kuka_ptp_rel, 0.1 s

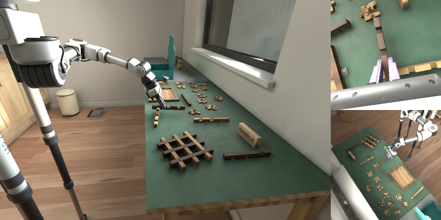R joints -87 96 101 124 103 52 -23, 694 150 867, 44 -13 -89, -31 -95 -1, 14. Torso joints 635. Base. Camera 483 -647 1254, 24 86 -45, 96 -26 1

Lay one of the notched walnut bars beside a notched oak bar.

PTP_REL {A1 0.09, A2 0.03, A3 -0.06, A4 0.05, A5 -0.41, A6 0.33, A7 -0.55}
GRIP(0.0)
